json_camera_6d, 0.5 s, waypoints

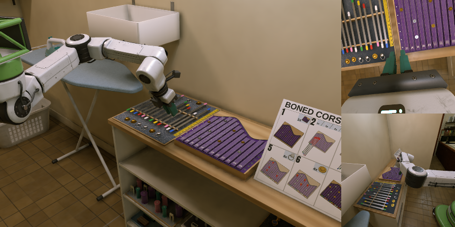R 5 -10 1237, 35 60 72, 73 31 -61, 15. Base. Camera 752, -3 -88 -48
{"arm": {"position": [0.005, -0.010, 1.237], "rotation": [0.588, -0.739, 0.330, 0.731, 0.310, -0.608], "gripper": 0.015}, "base": [0.000, 0.000, 0.000]}

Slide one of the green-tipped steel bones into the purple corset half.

{"arm": {"position": [-0.095, -0.008, 1.395], "rotation": [0.648, -0.597, 0.473, 0.730, 0.310, -0.609], "gripper": 0.015}, "base": [0.000, 0.000, 0.000]}
